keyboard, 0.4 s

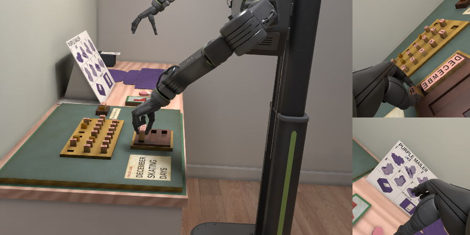R -126 243 2006, 0 100 0, -100 0 0, 81, tips 13 -10 103, 18 89 104, 3 90 105, -11 90 102, -24 88 86. L -81 475 1342, 0 100 0, 100 0 0, 6, tips 13 -26 104, 13 -52 105, 6 -38 52, -8 -35 47, -18 -35 43. Base. Camera 1343, 2 30 95, 100 -6 0

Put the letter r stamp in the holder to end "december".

L> a1 f3 w7 x6
